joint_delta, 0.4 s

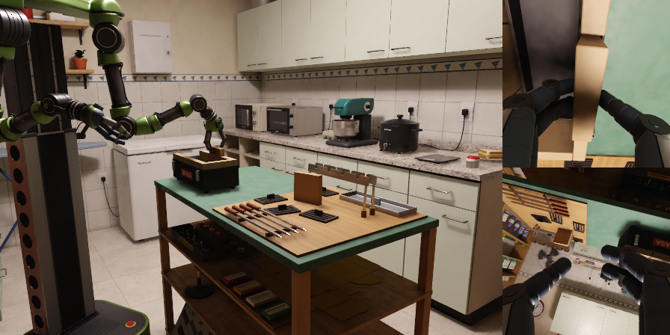R joints -11 -29 141 1 -35 -133, 439 -82 288, 53 59 -60, -84 41 -34, 34, tips 0 -26 146, 12 25 147, -12 25 147. L joints 38 -1 114 -12 -73 -158, 419 505 157, 7 -2 -100, 50 87 2, 19, tips 0 18 144, 12 -18 146, -12 -18 146. Torso joints 792. Base. Camera 1415 -1019 440, -46 86 -20, 88 47 -2

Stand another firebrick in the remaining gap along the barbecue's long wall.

R501499500502501499500t500500500i500500500m500500500 L507504439510535503485t500479491i500519492m500519492 B500500500
